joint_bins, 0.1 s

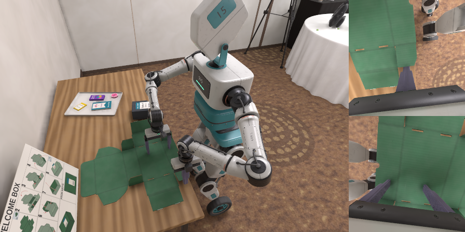R joints 74 4 -94 86 74 -85 -8, 401 48 15, 0 -1 -100, 100 2 0, 115. L joints 59 71 -78 128 69 -86 -31, 331 307 35, 0 7 -100, -100 -3 -1, 0. Torso joints 352. Base. Camera 559 839 953, -23 -73 -65, -95 31 0

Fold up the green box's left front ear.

128 128 128 128 128 128 128 229 131 126 131 130 132 123 131 0 128 128 128 128
